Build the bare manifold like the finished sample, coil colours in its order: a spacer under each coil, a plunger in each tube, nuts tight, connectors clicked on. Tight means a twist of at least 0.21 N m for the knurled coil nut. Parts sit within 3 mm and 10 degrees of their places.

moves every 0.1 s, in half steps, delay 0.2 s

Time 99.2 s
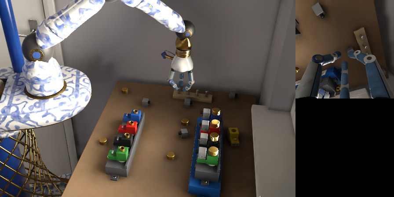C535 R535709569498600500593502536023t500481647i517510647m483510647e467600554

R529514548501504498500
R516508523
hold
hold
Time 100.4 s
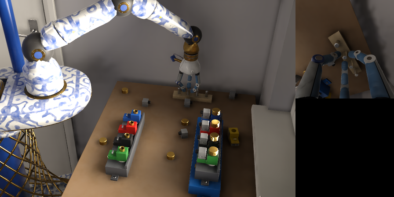C535 R543722583500600500595500532023t500481647i517510647m483510647e475617564

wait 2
Rt500503500i497498500m503498500
Rt500505500i495497500m505497500
Rt500505500
Rt500505500i495497500m505497500
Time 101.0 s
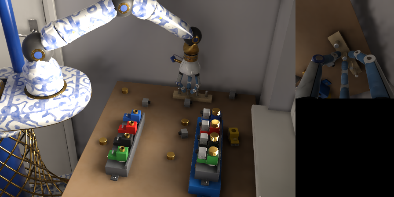C535 R543722583500600500595500532021t500482647i516509647m484509647e475618564

Rt500505500i495497500m505497500
Rt500505500i495497500m505497500
Rt500501500i498499499m502499499
Rt500504498i494497496m506496496
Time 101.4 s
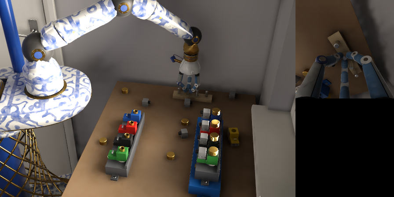C535 R543722583500600500595500532010t500488647i511506648m489506648e475618564

Rt500507495i489494493m510494493
Rt500509494i488493492m513493492
R500496500t500509495i488494493m512494493
R500480500t500508496
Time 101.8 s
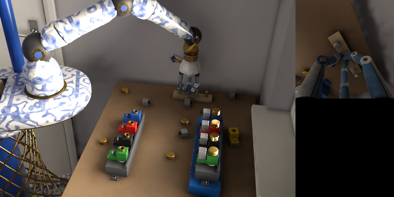C535 R543722583500600500595500532008t500488646i510505647m489506647e475618564

R495462497i489494494
R479456481
R458458459
R436458438498500500500
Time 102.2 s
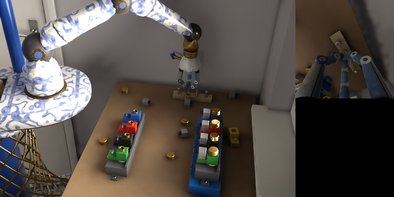C535 R542717582500600500595500532007t500488646i510505646m490506647e474615564

R420460423
R414464417
R412466413
R409470412
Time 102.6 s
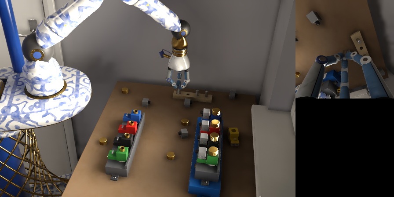C535 R528709569501600500595499532007t500488646i510505646m490506647e465599557

R412472413
R412474413
R409476412
R409480412
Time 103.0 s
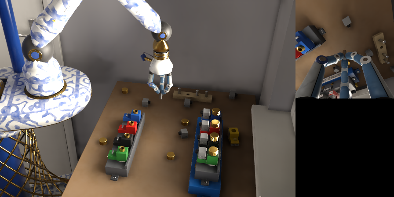C535 R510702550501600500595499532007t500488646i510505646m490506647e451585548

R417484418
R434488435
R456494456
R478498477
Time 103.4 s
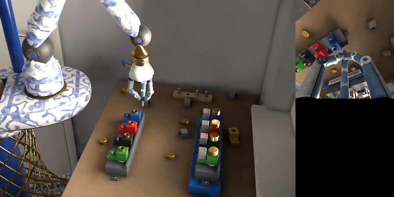C535 R492698533501600500595499532007t500488646i510505646m490506647e437576541

hold
R500500500
hold
hold
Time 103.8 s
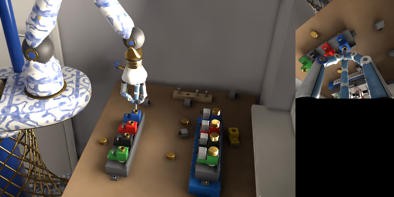C535 R487698529500600500595500532007t500488646i510505646m490506647e433574539

R499502502498500499500
R497504505497500497500
R497506505497500497500
R498510500
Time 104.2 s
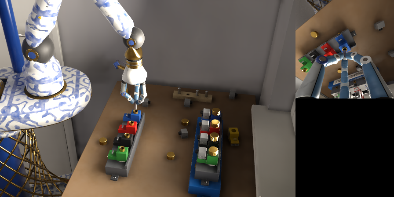C535 R487698529501600499595500532007t500488646i510505646m490506647e433574539

R500514500
R502518500
R500522500
R500524500
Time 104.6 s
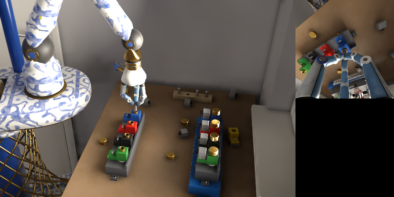C535 R487701529502600498595499532007t500488646i510505646m490506647e434575540

R500524500
R500520500
hold
hold
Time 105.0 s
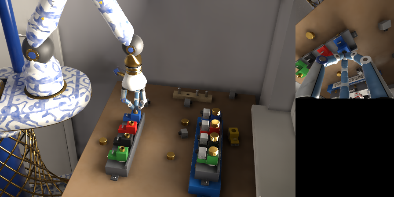C535 R487706529502600498595499532007t500488646i510505646m490506647e438577539

hold
R500500500
Rt500506497i492496495m509495495
Rt500502499i497499498m503498498
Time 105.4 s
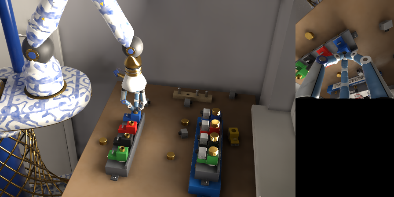C535 R487707529502600498595499532007t500488646i510505646m490506647e439577539

Rt500499500i501500500m499500500
Rt500499500i501501500m499501500
Rt500498500i502501500m499501500
Rt500498500i502501500m498501500
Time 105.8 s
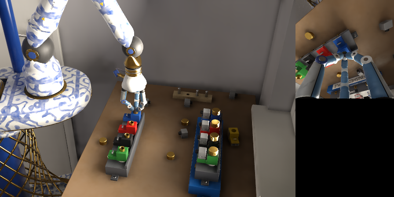C535 R487707529502600498595499532010t500487646i511506647m488506647e439577539

Rt500494500i505503500m495503500
Ri505503500
hold
Ri502502500
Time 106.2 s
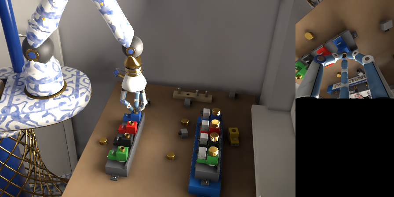C535 R487707529502600498595499532017t500483646i514508647m485508647e439577539

hold
hold
R507490511
R518482522
R539484548
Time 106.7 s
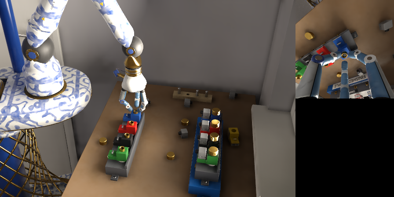C535 R487707529502600498595499532023t500481646i517510647m483510647e439577539

R562494571502500501500
R574502588
R578508595
R578510595
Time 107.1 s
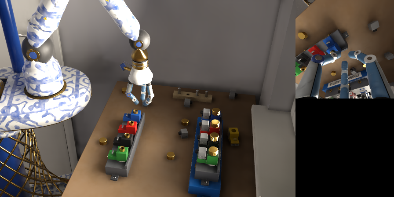C535 R495704539501600498595499532023t500481646i517510647m483510647e442578543

R581512597502500500500
R581516597
R578518595502500500500
R577520592
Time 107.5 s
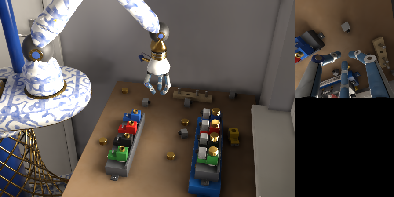C535 R512706559500600499595500532023t500481646i517510647m483510647e453586552

R574520586
R559518567
R539514546
R518506522
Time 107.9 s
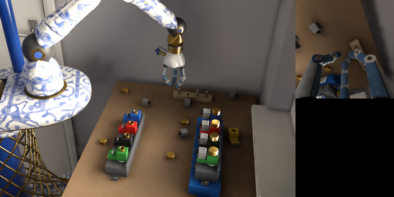C535 R528710579499600499595501532023t500481646i517510647m483510647e465599562

hold
R502500500502500500500
R501500498
hold
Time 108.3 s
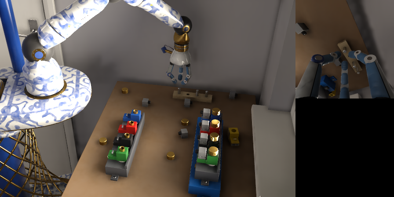C535 R533712585500600499595500532023t500481646i517510647m483510647e468605565

R500502500
R500522500
R500544500500502500500
R502548500
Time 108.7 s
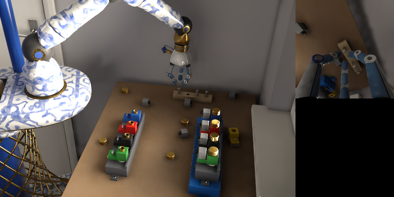C535 R533712585500600500595500532023t500481646i517510647m483510647e468605565

R500538500
R500522498
hold
hold
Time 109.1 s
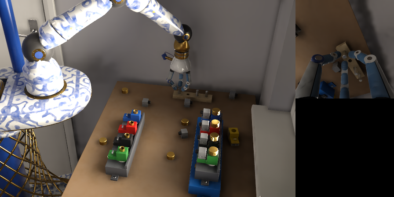C535 R534721585500600500595500531023t500481646i517510647m483510647e471610565

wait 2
Rt500502500i498499500m503498499
Rt500504500i496497500m505497499
Rt500504500m505497500
Rt500504500i496497500m504498500
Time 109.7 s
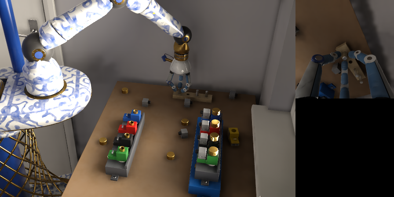C535 R534722585500600500595500531022t500482646i516510647m484509647e471610565

Rt500504500i495498500m504498500
Rt500504500i495498500m505498500
Rt500504500i495498500m505498500
Rt500501500i498499499m502499499
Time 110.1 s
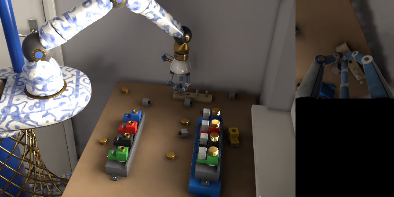C535 R534722585500600500595500531011t500487646i512507647m489506647e471610565

Rt500504498i494496496m506496496
Rt500507496i489494493m510494493
R500496500t500508495i488493493m511494493
R500480500
R497462497i489494494
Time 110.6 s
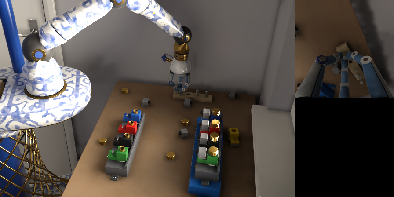C535 R534722585500600500595500531008t500488647i510506647m490505647e471610565

R484460479
R468466455
R453470430
R440470410
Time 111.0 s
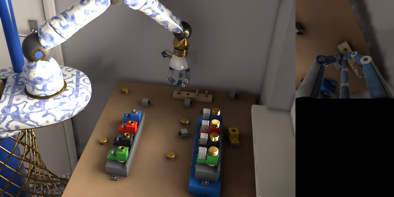C535 R532716583500600500595500531007t500488646i510506646m490505646e468606564

R433472402
R431472400
R430474398
R433476400
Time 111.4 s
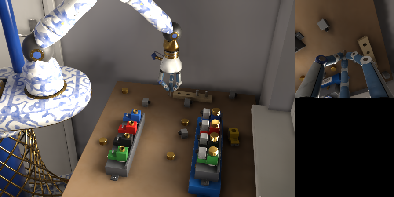C535 R521710566501600500595499531007t500488646i510506646m490505646e460593554

R433478400
R431478400
R430478398
R432478398
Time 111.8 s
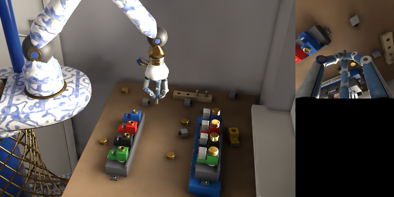C535 R506705544501600500595499531007t500488646i510506646m490505646e449583544

R433480402
R437480409
R450484428
R467490451
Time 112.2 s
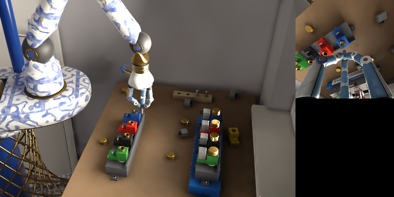C535 R491700523501600501595499531007t500488646i510506646m490505646e438577536

R485496475
R496498491
hold
hold
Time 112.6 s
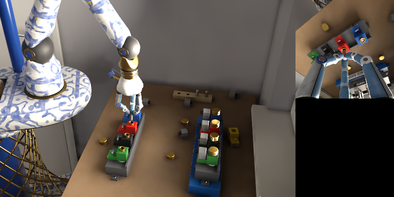C535 R484698512500600501595500531007t500488646i510506646m490505646e432575533

R502502500
R502506500
R502510500
R500512500
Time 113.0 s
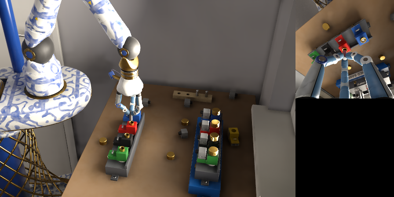C535 R484698512500600500595500531007t500488646i510506646m490505646e433575532

R500514500
R500518500
R500522500
R500524500t500507497m509493494
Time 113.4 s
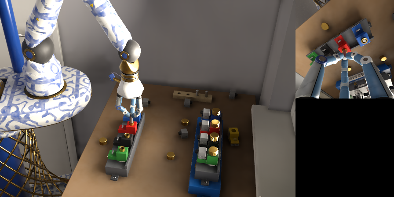C535 R484701512500600500595500531007t500488646i510506646m490505646e435576532

R500522500
R500520500
R500512500
hold
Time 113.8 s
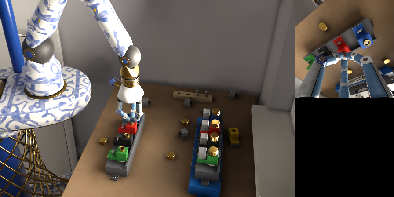C535 R484706512500600500595500531007t500488646i510505646m490505646e438578530

hold
Rt500506497i492495496m508496496
Rt500502499i497498499m503499499
Rt500499500i501500500m499500500
Rt500499500i501501500m499500500
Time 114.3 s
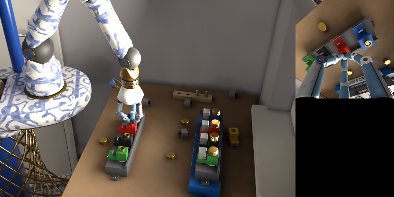C535 R484707512500600500595500531008t500487646i510505647m490505646e439578530

Rt500498500i501501500m498501500
Rt500498500i502501500
Rt500494500i505503500m495503500
Rt500496500m495504500
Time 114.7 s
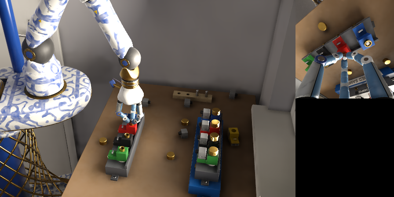C535 R484707512500600500595500531012t500485646i512506647m488506647e439578530

Rt500497500
Ri502502500
hold
hold
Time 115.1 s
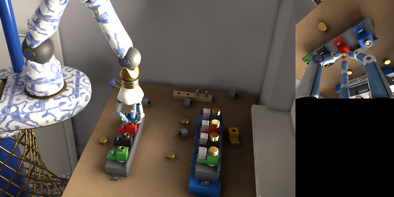C535 R484707512500600500595500531022t500481646i516509647m483509647e439578530

R506488507
R517480516
R539482539
R562490563
R578498579
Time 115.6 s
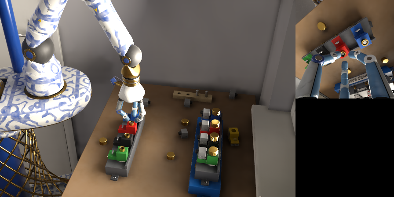C535 R486705513500600500595500531023t500481646i517510647m483510647e438578531

R584502586
R589506589
R589506589
R589508589
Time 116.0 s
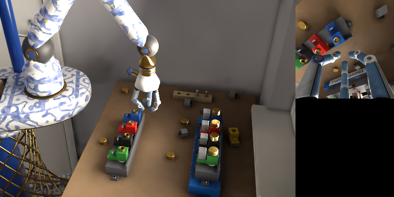C535 R501704529499600500595501531023t500481646i517510647m483510647e446581538

R589510589
R587512587
R588512587
R588514587
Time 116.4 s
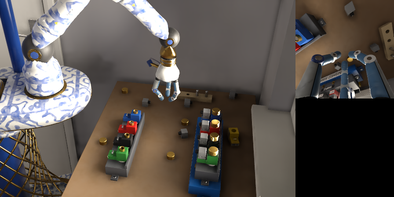C535 R520706547499600500595501531023t500481646i517510647m483510647e458590546

R588514587
R588516585
R582516578
R565514562
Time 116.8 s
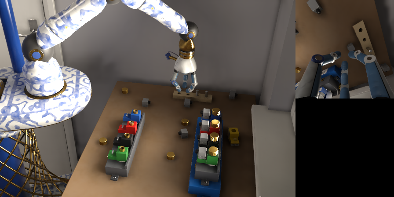C535 R538709566499600500595501531023t500481646i517510647m483510647e470604555

R544512542501498496500
R523506519
hold
hold
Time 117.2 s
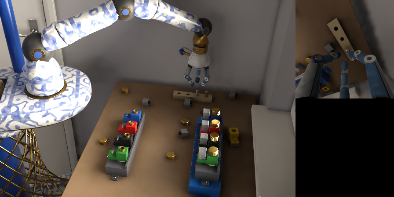C535 R552712580499600499595501531023t500481646i517510647m483510647e477622563

hold
R498522500
R499544502
R499550502
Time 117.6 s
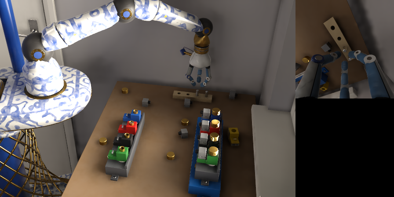C535 R553712580500600500595500532023t500481646i517510647m483510647e478623563

R500538500500502500500
R500522498
hold
hold
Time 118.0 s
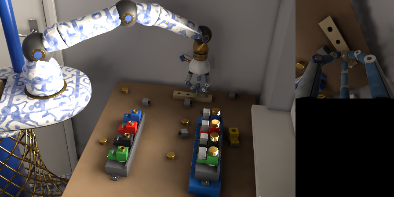C535 R553721581500600500595500531023t500481646i517510647m483510647e479627564

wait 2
Rt500503500i497498500m503499500
Rt500505500i495497500m505498500
hold
Rt500505500i495497500m505497500
